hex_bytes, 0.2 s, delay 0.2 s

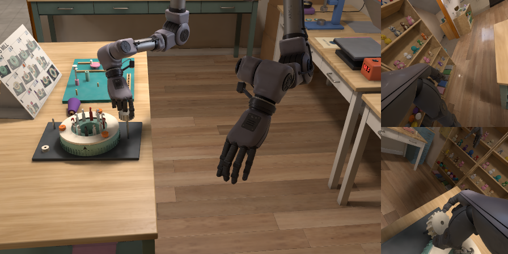R -221 812 1327, 0 100 0, 44 0 -90, 34, tips 15 11 125, 23 76 125, 5 44 63, -12 43 56, -28 40 51. L 131 620 793, 0 100 0, 62 0 78, 96, tips 15 12 123, 26 -105 124, 5 -106 125, -16 -106 122, -40 -102 103. Base. Camera 947, 2 55 84, 100 -3 0

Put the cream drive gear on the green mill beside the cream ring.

7FF80983B8017EC802CC8800800800800800800800800800800800800800800800800800800800800800000800800800800800800800800800800800800800800800800800800
